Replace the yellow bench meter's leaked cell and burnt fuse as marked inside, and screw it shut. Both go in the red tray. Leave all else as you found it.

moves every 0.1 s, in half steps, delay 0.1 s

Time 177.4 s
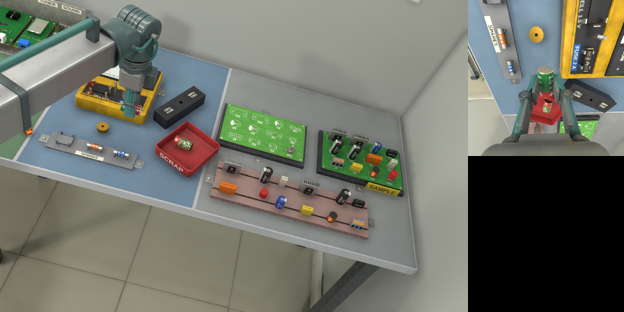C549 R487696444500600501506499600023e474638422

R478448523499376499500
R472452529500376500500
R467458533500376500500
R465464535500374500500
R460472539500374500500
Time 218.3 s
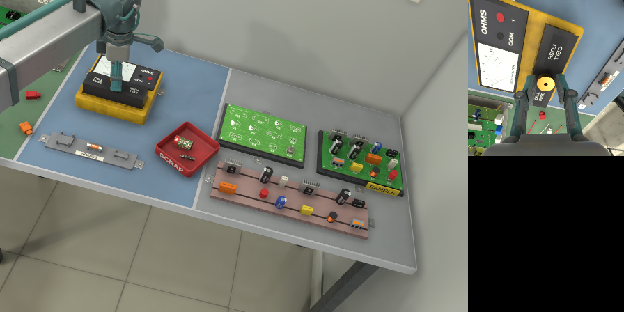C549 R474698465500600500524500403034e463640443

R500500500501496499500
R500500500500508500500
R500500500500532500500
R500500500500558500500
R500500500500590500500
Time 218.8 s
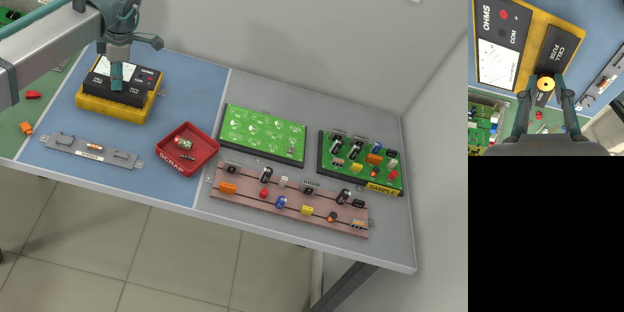C549 R474698465500600500520500402027e463640442

R500500500500612500500
R500500500500624500500
R500500500500628500500
R500500500501630501500
R500500500501630501500
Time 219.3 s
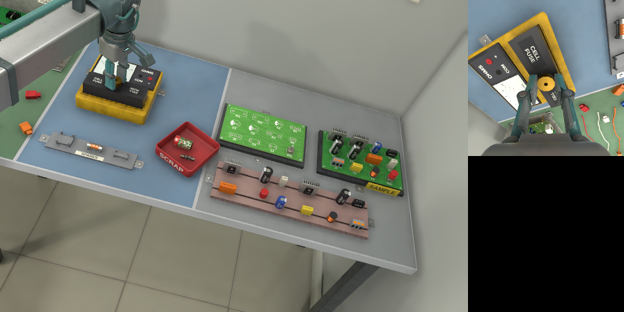C549 R474698465500600500439500421027e463640442

R500500500501630501500
R500500500501630501500
R500500500500632500500
R500500500501632501500
R500500500501630501500
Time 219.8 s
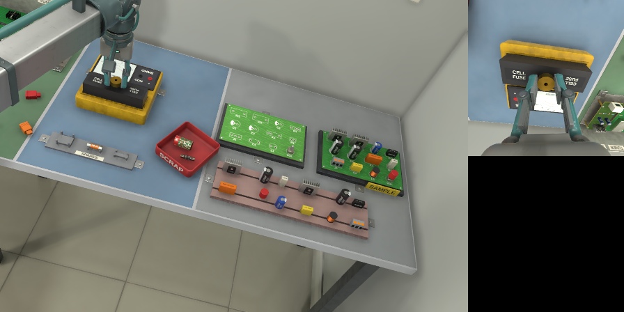C549 R474698465500600500400500508027e463640442

R500500500501630501500
R499500499501630501500
R499500499501632501500
R499500499501630501500
R500500500501630501500
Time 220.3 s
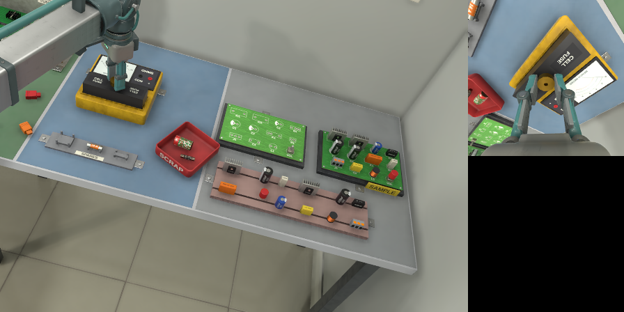C549 R474698465501600500452500587027e463640442

R500500500501630501500
R500500500501632501500
R500500500501632501500
R500500500501630501500
R500500500503630500500
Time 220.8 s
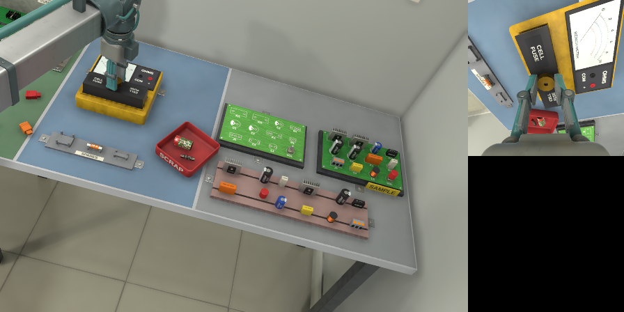C549 R474698465500600499547500589027e463640443

R500500500503630500500
R500500500503630500500
R500500500500628500500
R500500500500614500500
R500500500500592500500
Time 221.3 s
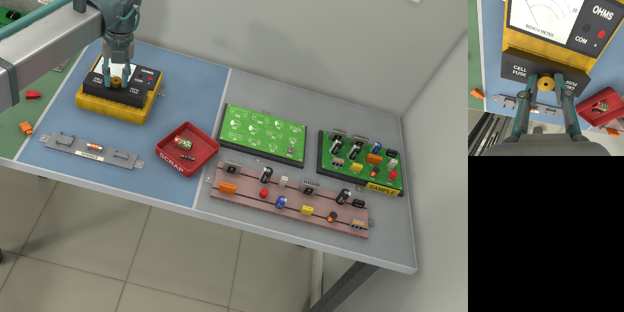C549 R474698465500600500599500511027e463640442

R500500500500558500500
hold
hold
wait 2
R500500500500498500510
R500500500500490500507
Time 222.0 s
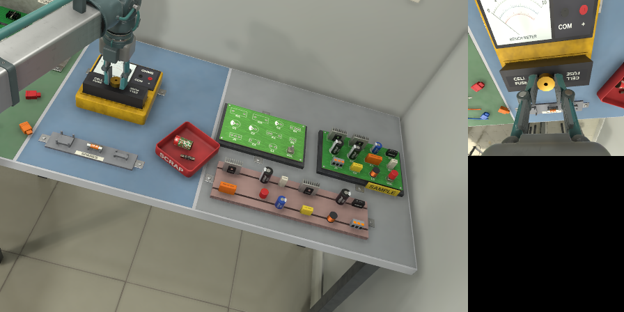C549 R474698465500600500598500478027e463640442

R500500500500468500500
R500500500500442500500
R500500500500412500500
R500500500500390500500
R500500500500376500500
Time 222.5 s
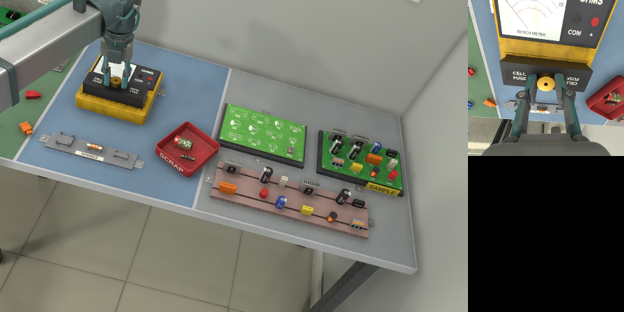C549 R474698465500600500600500508033e463640442

R500500500500370500500
R500500500500370500500
R500500500500370500500
R500500500501370499500
R500500500501370499500
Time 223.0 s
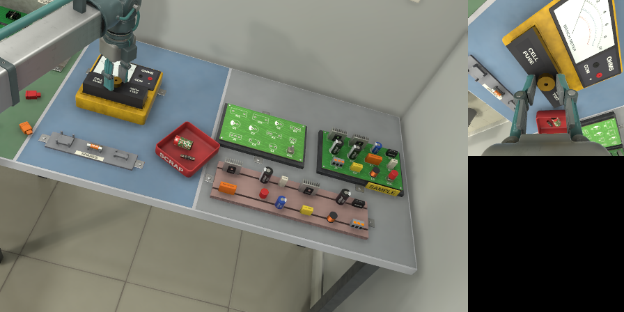C549 R474698465500600500551500586034e463640443

R500500500500370500500
R500500500500370500500
R500500500500370500500
R500500500500370500500
R500500500499370499500
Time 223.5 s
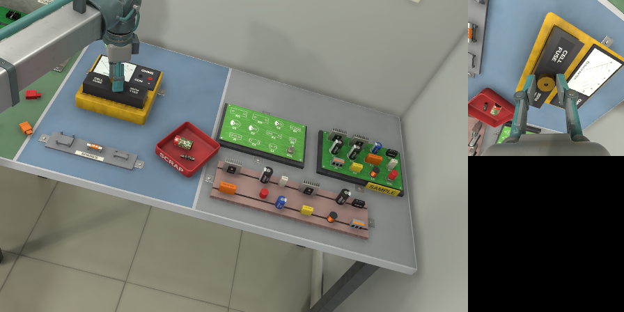C549 R474698465500600501456499590034e463640442

R500500500499368499500
R500500500500368500500
R500500500500370500500
R500500500500370500500
R500500500500370500500
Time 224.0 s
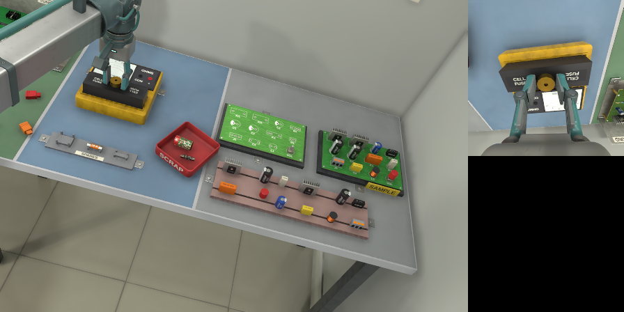C549 R474698465500600500401500513034e464640442

R500500500500370500500
R500500500500370500500
R500500500501370499500
R500500500501370499500
R500500500500370500500
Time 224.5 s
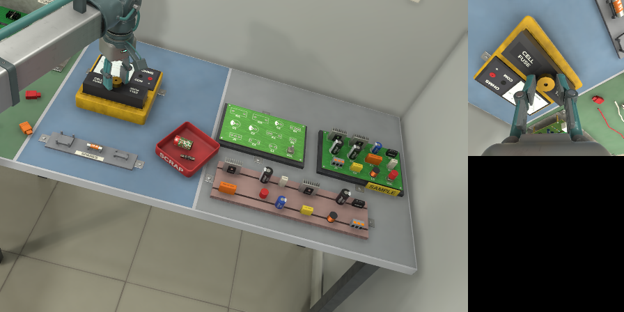C549 R474698465500600500434500425034e463640442

R500500500500372500500
R500500500500386500500
R500500500500408500500
R500500500500442500500
R500500500500474500482
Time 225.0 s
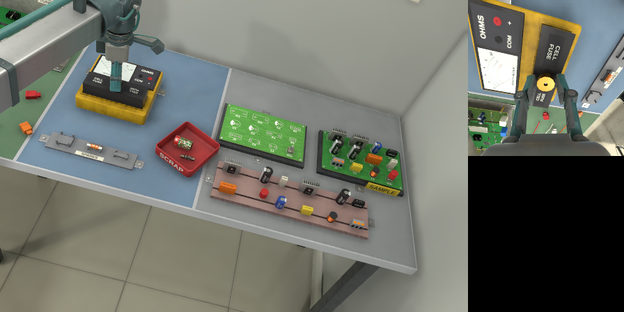C549 R474698465500600500518500402034e464640442

R500500500500496500500
R500500500500508500500
R500500500500532500500
R500500500500558500500
R500500500500588500500
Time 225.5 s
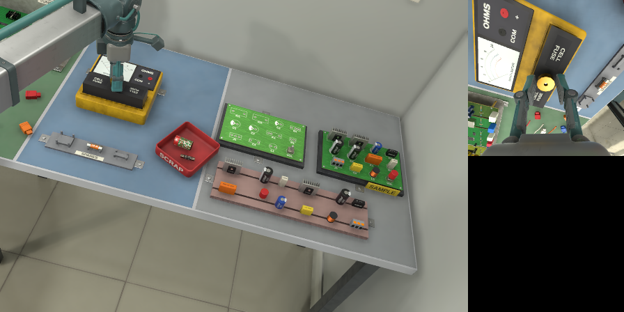C549 R474698465500600500524500403034e464640442

R500500500500610500500
R500500500500624500500
R500500500500630500500
R500500500500630500500
R500500500500630500500
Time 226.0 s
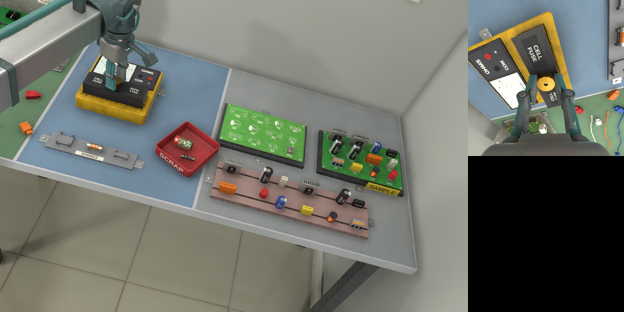C549 R474698465500600500446500416027e463640442

R500500500500630500500
R500500500500630500500
R500500500500630500500
R500500500501630501500
R500500500501630501500
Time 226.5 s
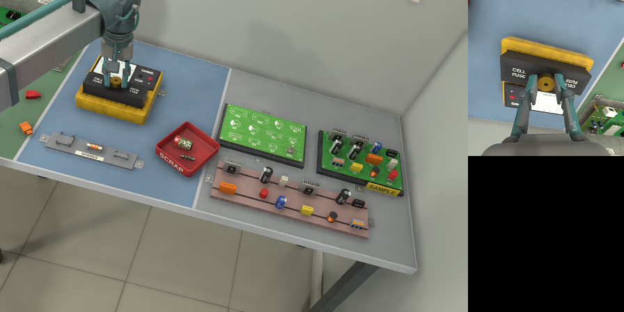C549 R474698465500600500400500498027e463640442

R500500500501632501500
R500500500500632503500
R500500500500630503500
R500500500501630501500
R500500500501630501500
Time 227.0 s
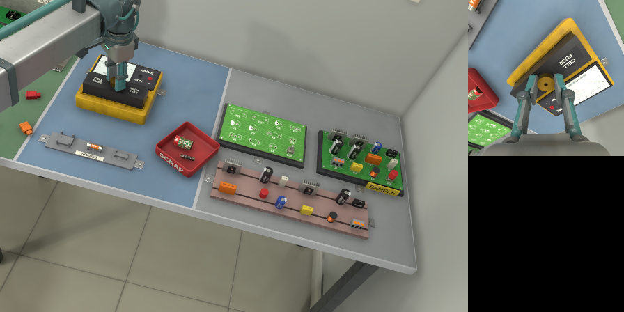C549 R474698465500600500443500582027e463640443

R500500500501630501500
R500500500501630501500
R500500500501630501500
R500500500501632501500
R500500500501632499500
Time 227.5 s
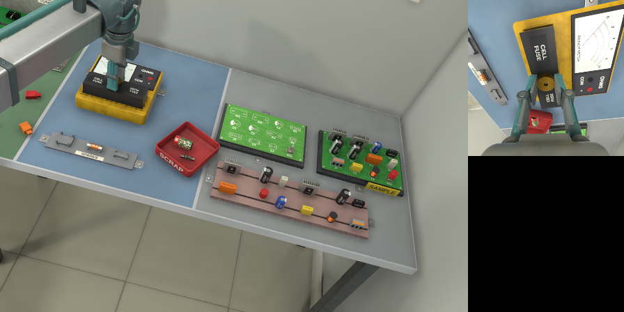C549 R474698465500600500537500593027e463640443

R500500500501630499500
R500500500500630500500
R500500500500628500500
R500500500500614500500
R500500500500592500500
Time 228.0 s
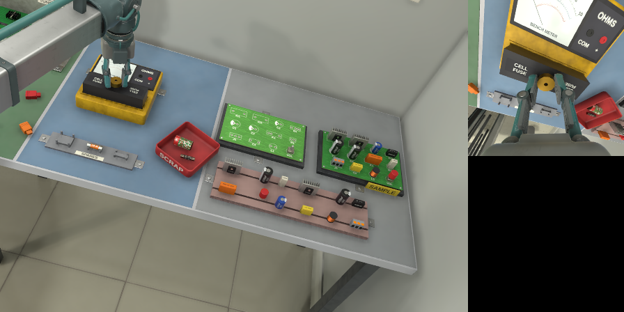C549 R474698465500600500598500520027e464640443

R500500500500558500500
hold
hold
hold
hold
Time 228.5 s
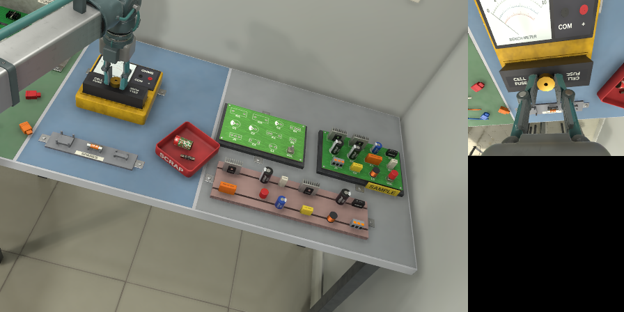C549 R474698465500600500597500477027e463640443

R500500500500496500510
R500500500500490500507
R500500500500468500500
R500500500500444500500
R500500500500414500500
R500500500500392500500
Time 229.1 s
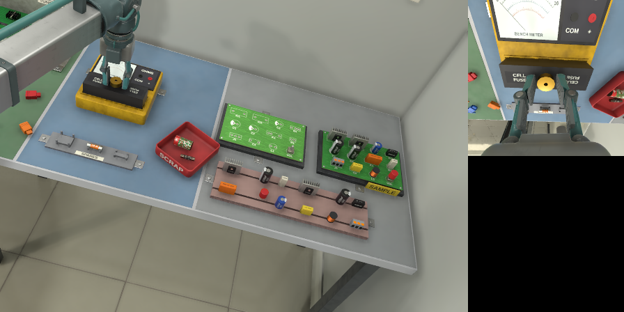C549 R474698465500600500600500500034e463640443

R500500500500378500500
R500500500500372500500
R500500500500372500500
R500500500500372500500
R500500500500372500500
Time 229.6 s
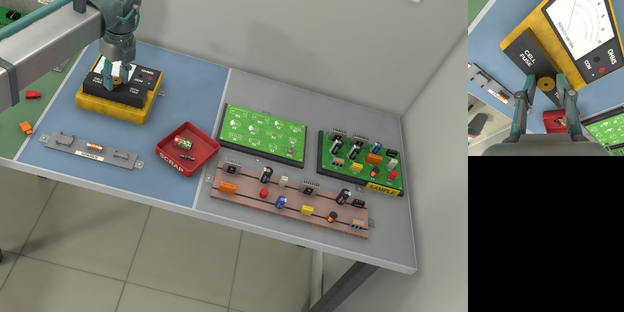C549 R474698465500600500561500579034e463640443

R500500500500372500500
R500500500500372500500
R500500500500372500500
R500500500500372500500
R500500500500372500500
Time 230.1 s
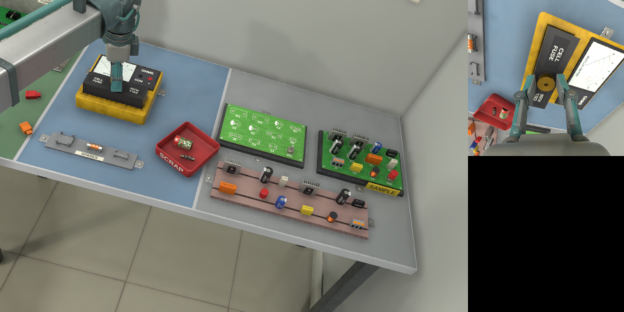C549 R474698465500600500469500595034e463640443

R500500500500372500500
R500500500500372500500
R500500500500372500500
R500500500500372500500
R500500500500372500500
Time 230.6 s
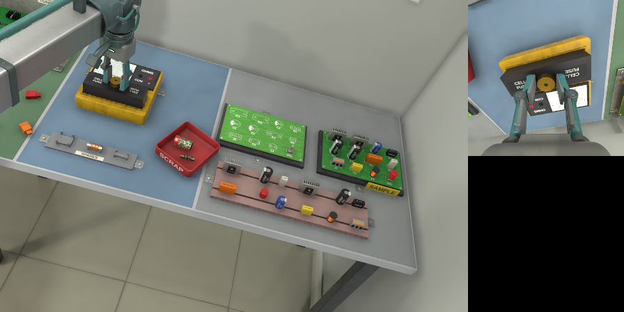C549 R474698465500600500404500528034e463640443

R500500500500372500500
R500500500501372499500
R500500500501372499500
R500500500500372500500
R500500500500372500500
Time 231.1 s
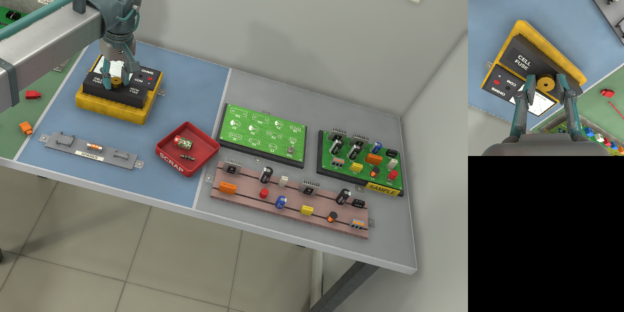C549 R474698465500600501423500437034e463640442

R500500500500372500500
R500500500500374500500
R500500500500388500500
R500500500500410500500
R500500500501444499500
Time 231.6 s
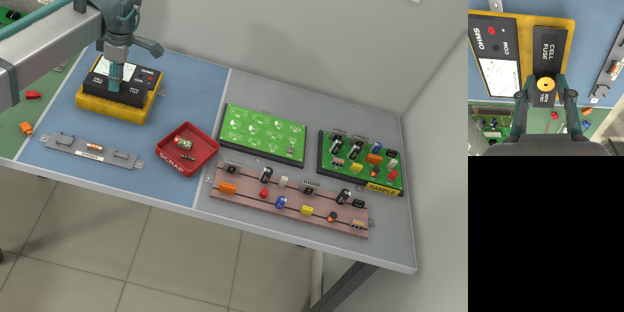C549 R474698465500600500504500400034e464640442

R500500500501474499482
R500500500500496500500
R500500500500508500500
R500500500500532500500
R500500500500556500500
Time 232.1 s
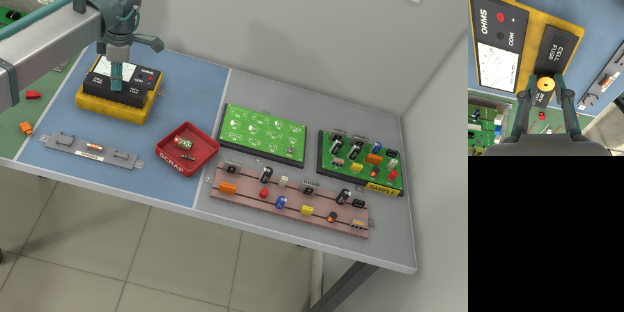C549 R474698465500600501518501402027e463640442

R500500500500588500500
R500500500500610500500
R500500500500622500500
R500500500500628500500
R500500500500628500500
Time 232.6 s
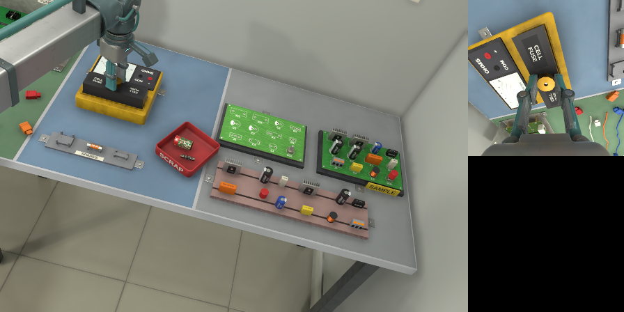C549 R474698465500600500448501414027e463640442

R500500500500630500500
R500500500501628501500
R500500500501628501500
R500500500501628501500
R500500500501630501500
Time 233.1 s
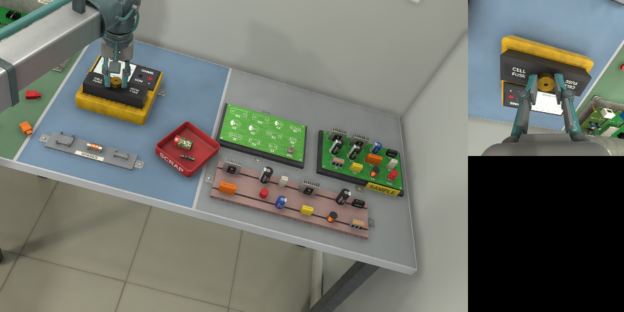C549 R474698465500600500400501495027e463640442

R500500500501630501500
R500500500501630501500
R500500500501628501500
R500500500501628501500
R500500500501628501500
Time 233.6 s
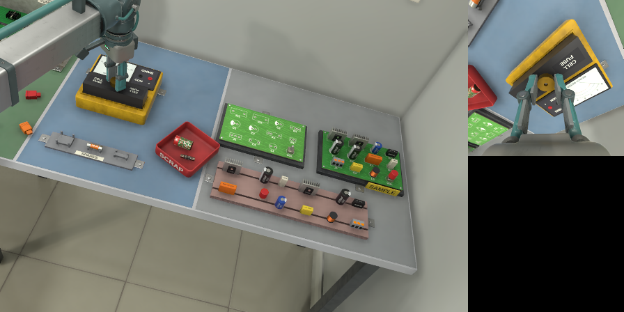C549 R474698465501600500440500580027e463640443

R500500500501626501500
R500500500501612501500
R500500500501592501500
R500500500501558501500
hold
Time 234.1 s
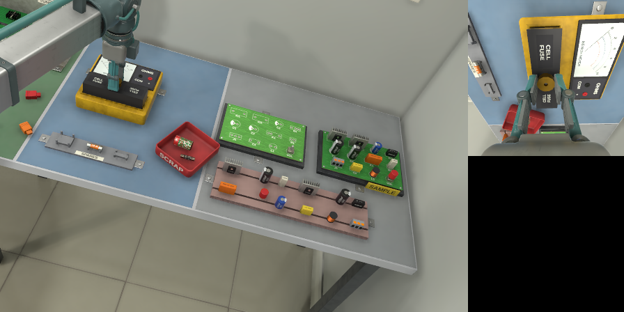C549 R474698465500600500519500598027e463640443

hold
hold
hold
R500500500501524499500
R500500500501550499500
R500500500501582499500
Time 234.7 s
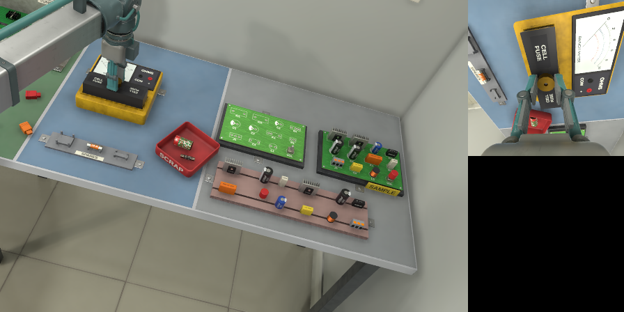C549 R474698465500600500529500596027e463640443

R500500500503598500500
R500500500503598500500
R500500500500586500500
R500500500500556500500
hold
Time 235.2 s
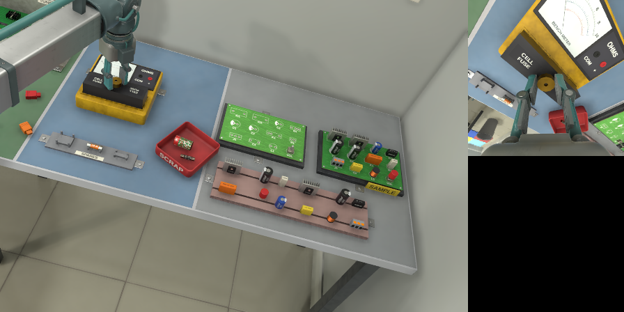C549 R474698465500600501580500561028e463640442

R500500500500510500500
hold
hold
R500500500500502500513
hold
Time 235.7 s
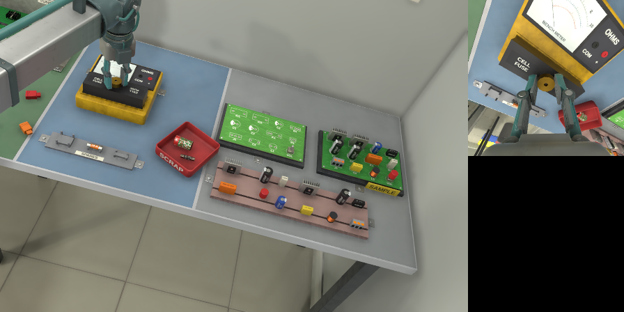C549 R474698465500600500586500551027e463640442

hold
hold
hold
hold
R500490500
R500476500500500500540
